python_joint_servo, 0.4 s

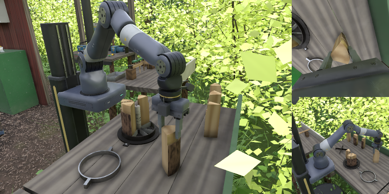R joints 25 59 51 0 70 75, 606 -258 150, 0 0 -100, 98 -18 0, 51. Torso joints 512. Base. Camera 808 -784 497, -44 82 -37, 89 46 -4
arm.servo_j([0.441, 1.038, 0.883, -0.001, 1.223, 1.316])
arm.gripper.move(0.051)
torso.move(0.512)
base.move(0.000, 0.000, 0.000)

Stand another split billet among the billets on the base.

arm.servo_j([0.427, 0.841, 1.060, 0.005, 1.243, 0.949])
arm.gripper.move(0.040)
